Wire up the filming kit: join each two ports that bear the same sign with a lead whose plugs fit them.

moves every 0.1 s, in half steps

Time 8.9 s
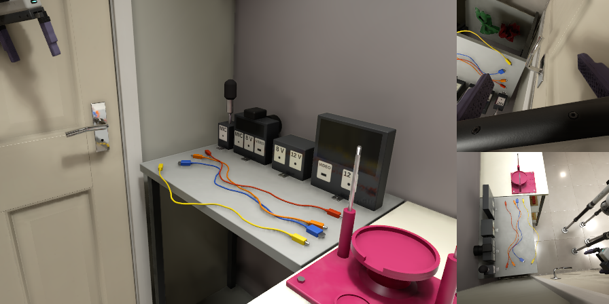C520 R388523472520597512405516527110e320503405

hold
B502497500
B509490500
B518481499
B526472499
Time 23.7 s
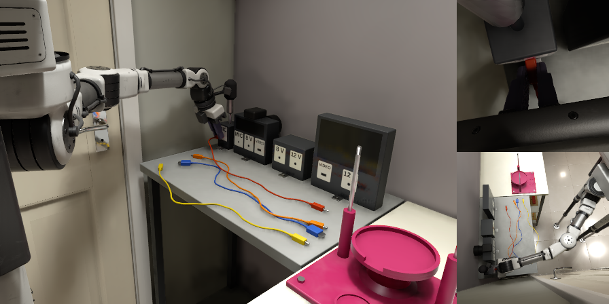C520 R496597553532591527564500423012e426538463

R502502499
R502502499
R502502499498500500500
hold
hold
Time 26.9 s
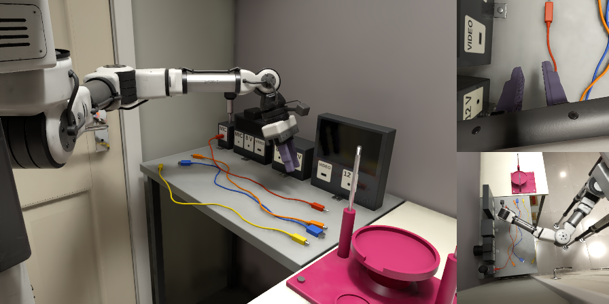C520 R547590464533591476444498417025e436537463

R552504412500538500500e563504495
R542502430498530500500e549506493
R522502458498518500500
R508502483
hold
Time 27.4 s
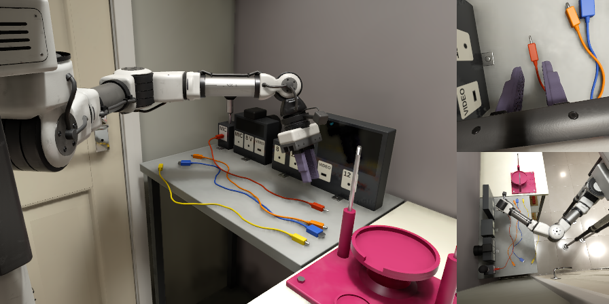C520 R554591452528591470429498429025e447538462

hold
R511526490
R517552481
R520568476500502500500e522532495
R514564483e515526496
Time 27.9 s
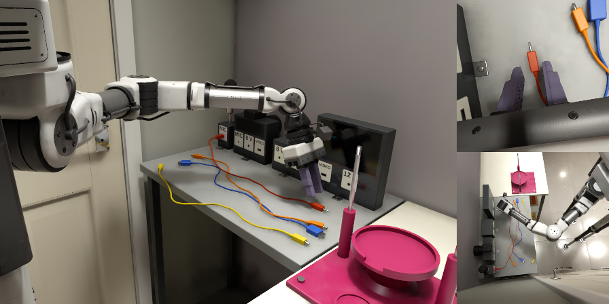C520 R557601449528591469429498430025e449542462

R509550488
R506538493
R503520497
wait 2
R500502500500500500475
hold
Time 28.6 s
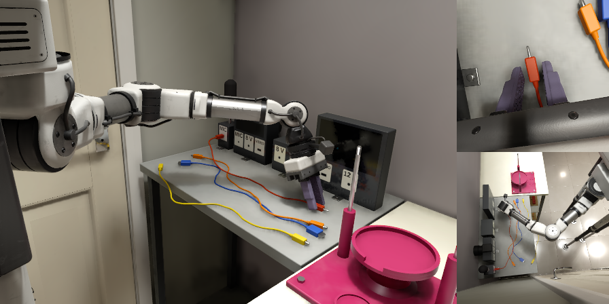C520 R558607448528591470429499429025e451546461

hold
hold
hold
hold
hold
hold
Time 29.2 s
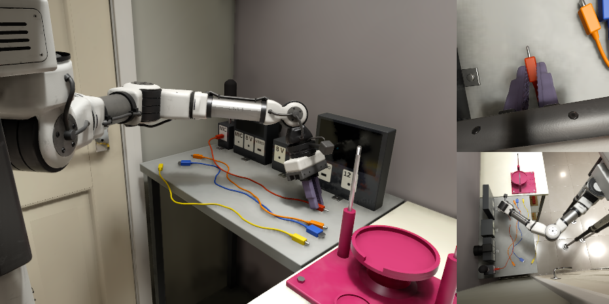C520 R558607448528591470429499429012e451546461

R493474511500490502500
R483446527500480502500
R466428554500468500500e446452512
R449434574500458500500
R434456593500452500500
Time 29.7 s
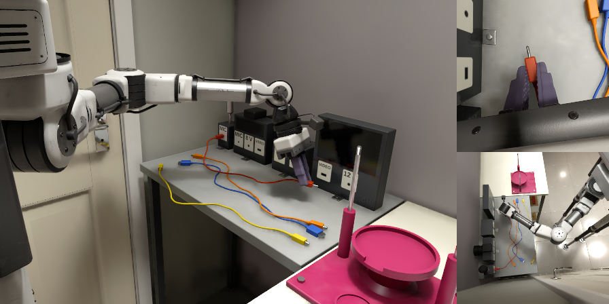C520 R550594459534591477448498414012e442539463

R428476602502450500500e417480505
R423492607502448500500e418482501
R421494606502448500500e424478498
R420496608500448500500e432482494
R420496608500448502500e438482491
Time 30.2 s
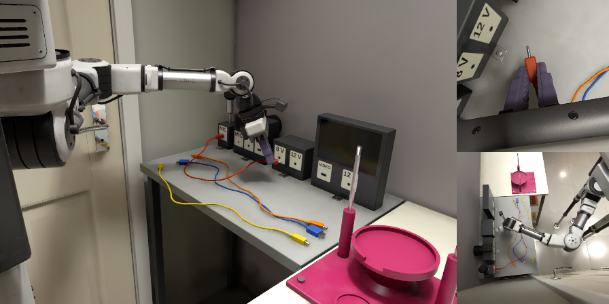C520 R533592483540591493486499401012e422534463

R418496608501448502500e445486491
R418490608502450500500e451482490
R419494606502450500500
R418496608502448500500
R421494606501448502500e479488495
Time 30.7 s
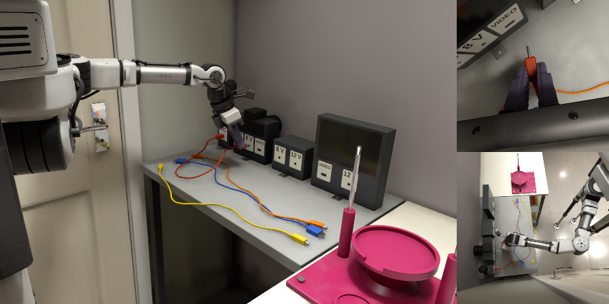C520 R511590513538592513535499406012e411531461

R424498601500450500500e486488497
R447508590502456500500
R471524577502462500500
R497528555502474500500
R509526533500484500500
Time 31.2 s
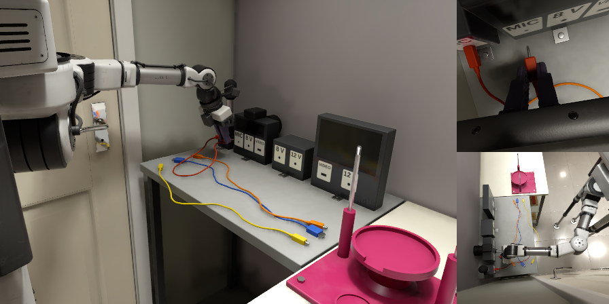C520 R502594532531592525563500422012e412531461

R509514514
hold
hold
hold
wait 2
R504504499
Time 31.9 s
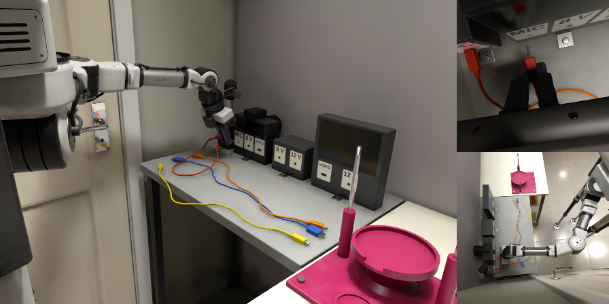C520 R503596534531592525564500423012e415533462

R508506500502498500500
R512508501502498499500
R512506501
R510506502
R511504505
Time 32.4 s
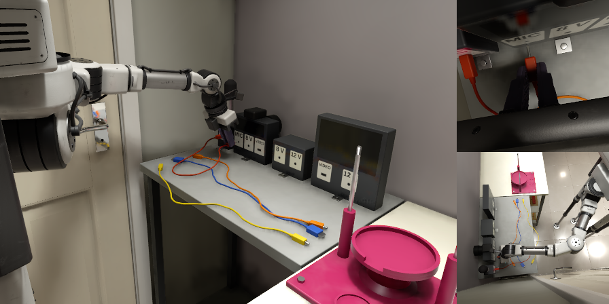C520 R506597534531591526565500424012e416534462

R511502507
R510500509502500499500
R508500508
R510500509
R512502509500500498500e512496501
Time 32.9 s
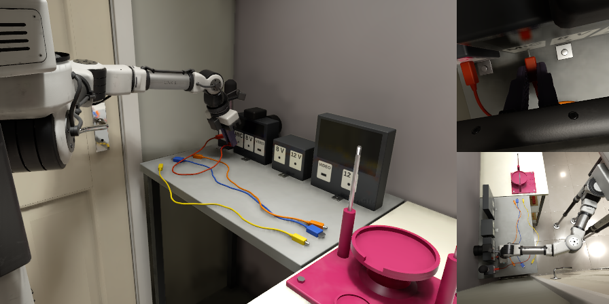C520 R507597535531591527565500424012e419534463

R516502512
R517502514503500497500
R517502514
R519502517505500495500
R522504520
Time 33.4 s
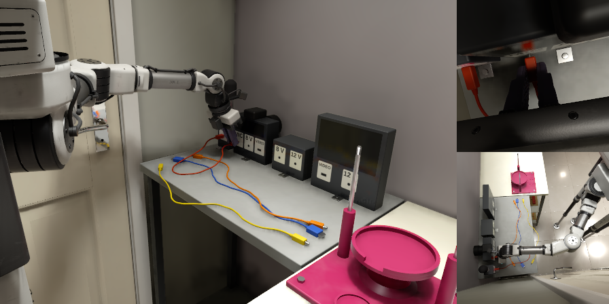C520 R508597536532591526565500424012e421534463

R526504521
R526504521
hold
R503504503500500500500
R503504503502500499500
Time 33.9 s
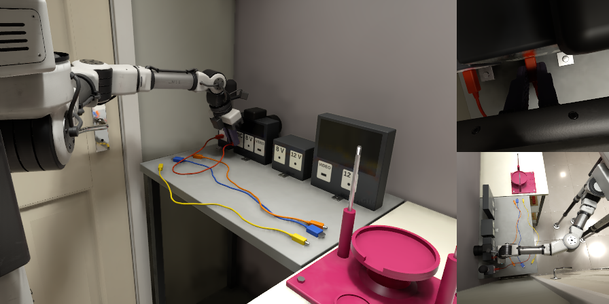C520 R509597537531591526564500423012e422535463

hold
hold
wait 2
R507502504
R509502506
R512504509
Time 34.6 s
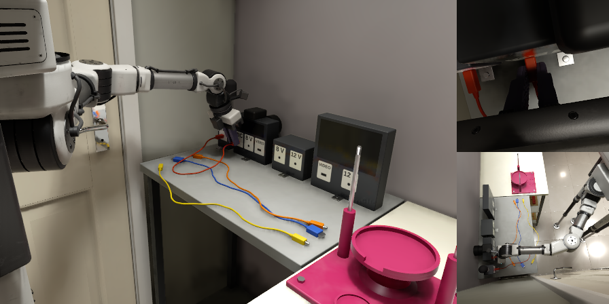C520 R509597537532591527564500423012e422535463

hold
R512504509
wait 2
R505502503500498500500
R500502500498498501500
R499502498
hold
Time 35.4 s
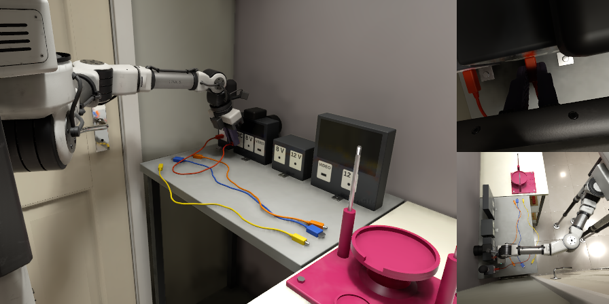C520 R509597537531591526565500424012e422535463

hold
R500502498500500502513
hold
hold
R500502498498500501500
hold
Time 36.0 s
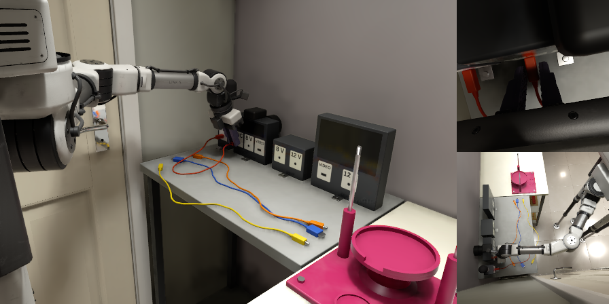C520 R509597537531592526565500424018e422535463

hold
hold
hold
hold
R492480498500486500500
R485462494500470500500
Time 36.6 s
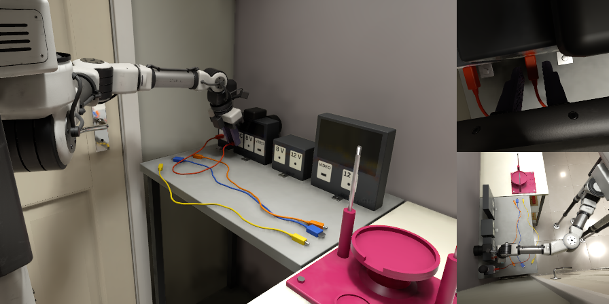C520 R508595536529592527569500428025e422534463

R479456493500456500500e485452494
R479466493500448500500e493452494
R479476495502442500500e498458493
R477484494502440500500e503466495
R477490494500440498500e509470496
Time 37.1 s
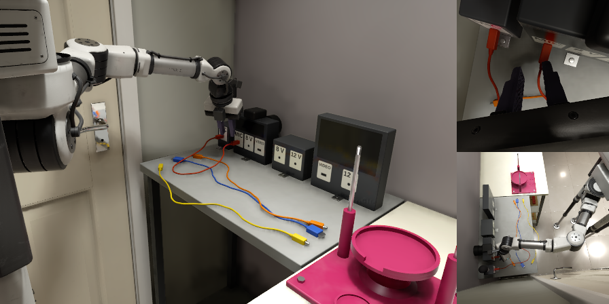C520 R503588535513592538594500466025e420523462

R477494494500440498500
R477500494500442500500
R479502493500442500500
R477502492500440500500
R475504492500440500500e527490500
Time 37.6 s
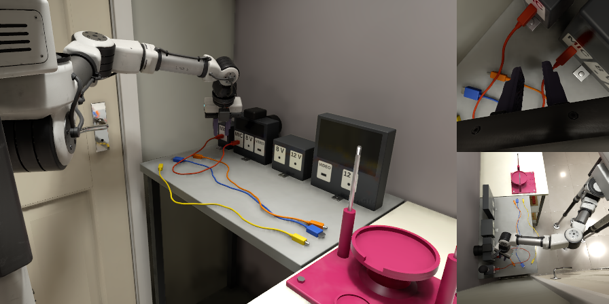C520 R498588533496592540599500512025e425520461

R475504492500440500500e529494501
R475504492502440500500e529496501
R478506489500440500500e529502501
R476504488500440500500
R478506489500442500500
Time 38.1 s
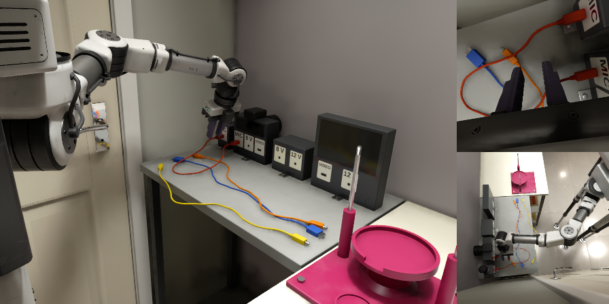C520 R492589531476592533580499560025e432519462

R476506488500442502500
R478506489500442502500
R480506487500444500500e525510500
R484506488502454500500e520508501
R485504492502464500500e516506502
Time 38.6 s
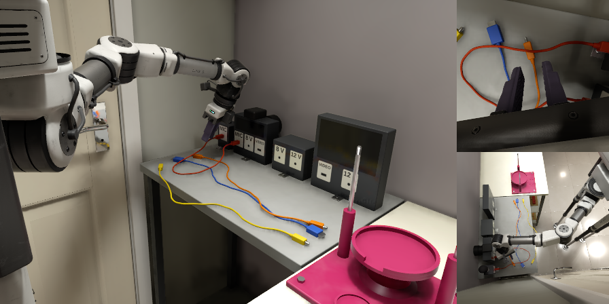C520 R486591528463591517541500591025e438522462

R491502496500478500500
hold
hold
hold
R480514507500500500493
R457530516
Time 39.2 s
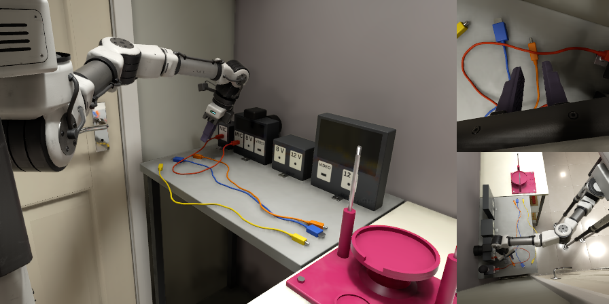C520 R484592528462591515535500594025e438523462

R437542524
R435546523500502500500
R446548520e470518503
R464550514e485518503
R484542508
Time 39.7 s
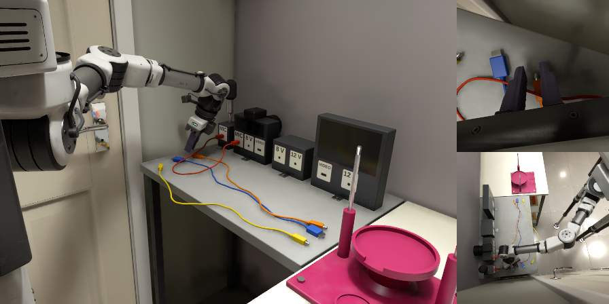C520 R471602533462591515535500594018e430528463

R493532502
R502516499
R507506498
R511500497
R515500496
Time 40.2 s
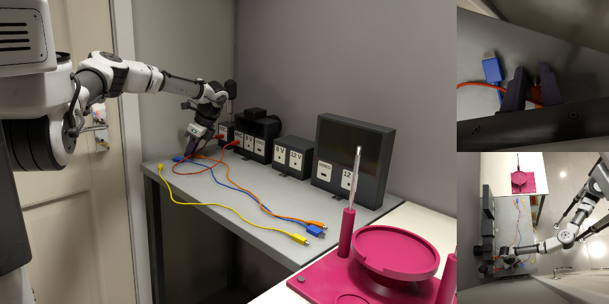C520 R471607533462591515535500594018e430531463

R518500494
R520500493
R520500493
R520500493
R518500494
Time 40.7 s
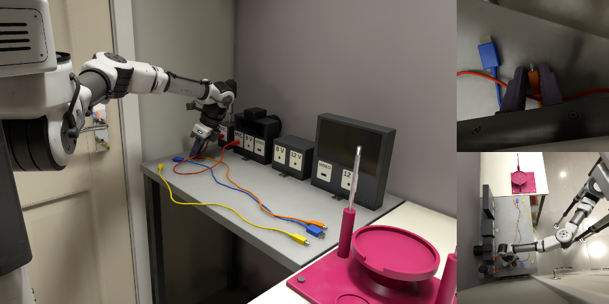C520 R475607531462591515535500594018e433531463

R516500494
R518500494
R518500494500500500482
R511502497
R502504499
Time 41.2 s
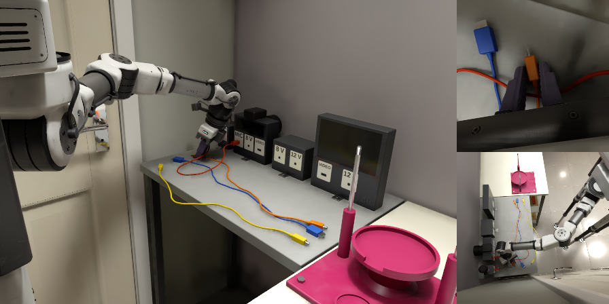C520 R480607530462591515535500594018e436532463

R500504500
hold
hold
hold
hold
R501492502500514500500
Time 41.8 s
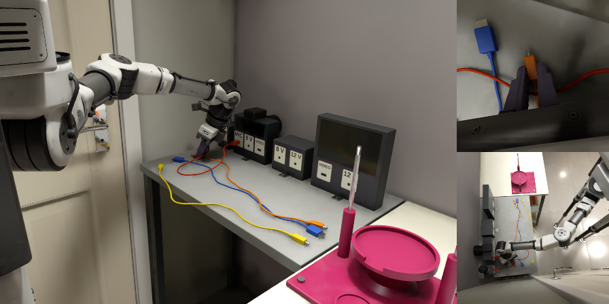C520 R480607530462591515535500593012e436532463

R503478503500528500500e480474499
R508466502500542500500e470462497
R510460500500550500500e468458496
R515462499500554500500
R519466498500556500500
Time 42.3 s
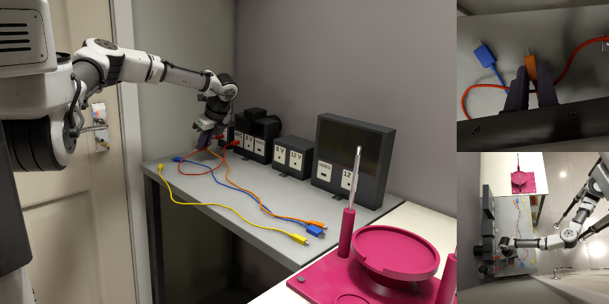C520 R482599530470591529569500572012e429524462

R523470497500556500500
R526474496500558500500e469472492
R529478492498558500500
R529482489498556500500
R531484489500556500500
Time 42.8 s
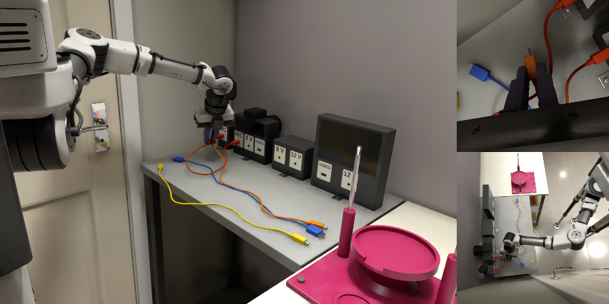C520 R489593528488591539595500531012e421518461

R534488488500558500500
R536490486500558500500e479492495
R538494487500556500500
R536496486500556500500
R536498488498556500500
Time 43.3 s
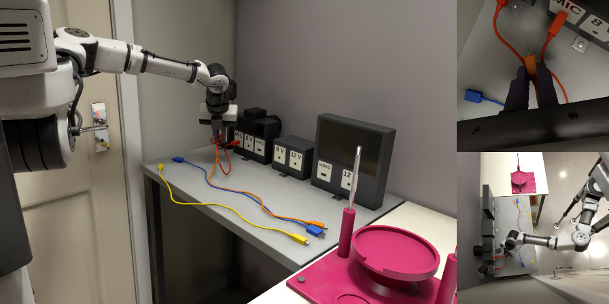C520 R498591525508591541598500481012e415518460

R538500489498558500500e487516501
R537504492500558500500e493516502
R536508494500556500500e497522503
R535512498500554500500e502532507
R531514501500548500500e503530505
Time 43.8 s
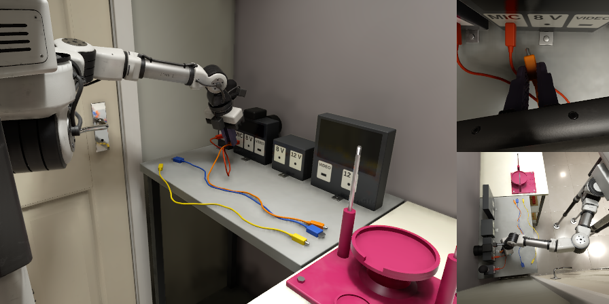C520 R506593523524591533581500441012e414523461

R525514506500540500500
R519514507500530500500
R513512505500522500500
R507508504
hold
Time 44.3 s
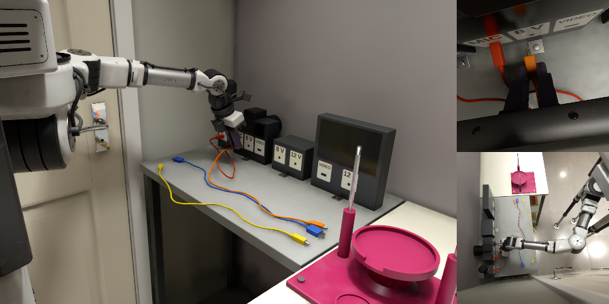C520 R511596524531591526564500424012e416529462

hold
hold
hold
hold
R498498500
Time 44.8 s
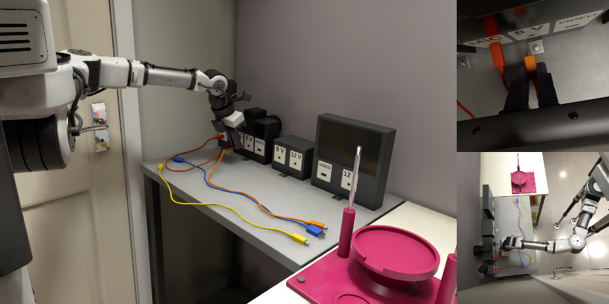C520 R511596524531591527565500424012e416529462

hold
hold
hold
R500500500500500498500
R504502499506502491500
R509504498514502485500
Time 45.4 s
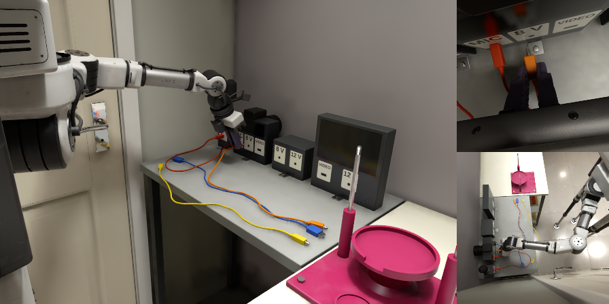C520 R511596524535589529564500423012e414529462

R511506498517502481500
R511504498517502481500e467506492
R510504500512502486500
R511500505
R510500509
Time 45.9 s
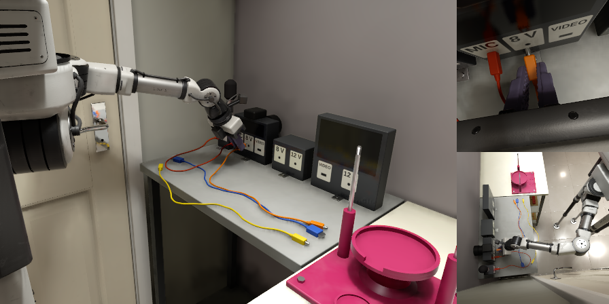C520 R514596525545582537563500422012e409531460

R510500509
R508502508
R511500507500500498500
R512500509
R516500512503500497500
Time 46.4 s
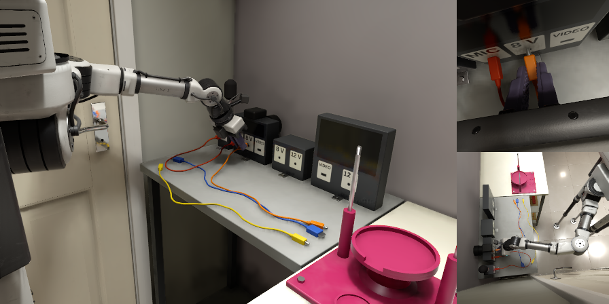C520 R515596526544582536563500423012e411532461

R500502502500500500500
hold
R500502500
R502498500
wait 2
R503498503
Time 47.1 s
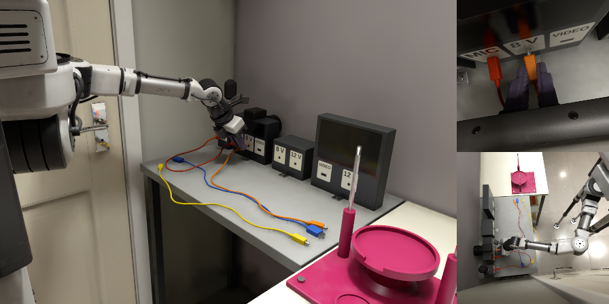C520 R515597526544582536563500423012e411533461

R505498505502500500500
R508498508
R512500511
R517500514
R521500517
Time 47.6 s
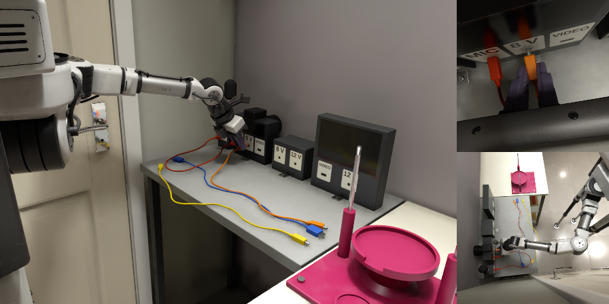C520 R515597526543583535563500422012e412533461

R523500522503498495500
R527502525506498493500
R503504503500500500500
R503502503502500499500
hold
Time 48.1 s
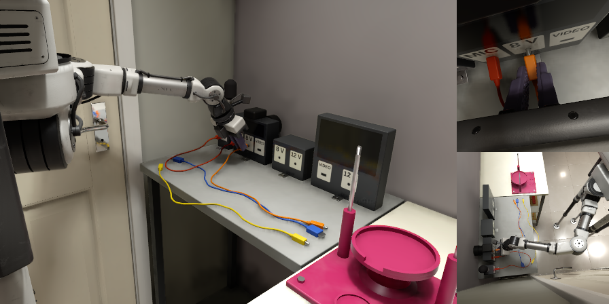C520 R515597525543583535563500423012e412533461

hold
hold
hold
R508496508503500497500
R512496511
R515498514
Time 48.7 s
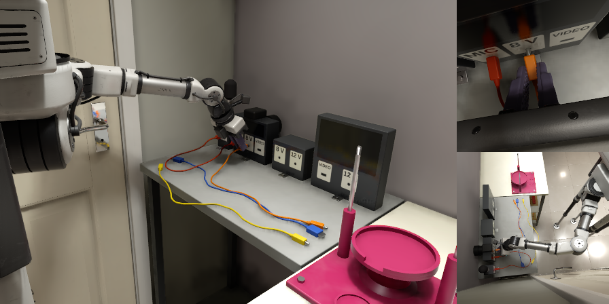C520 R515597525543583535563500423012e412533461

R519498517
R522498520505500495500
R523498522
R527498525508500492500
R530498528
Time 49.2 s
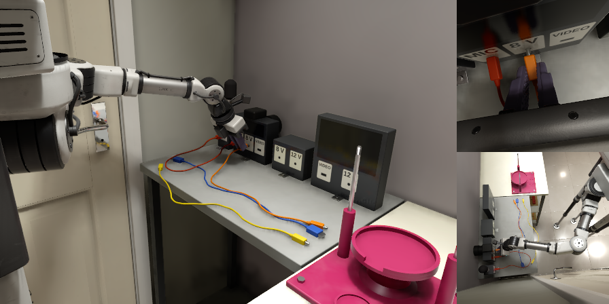C520 R515597526542584534563500422012e412534461

hold
R532498528
hold
hold
R512498511506498493500e496494499
R495498497502498499500
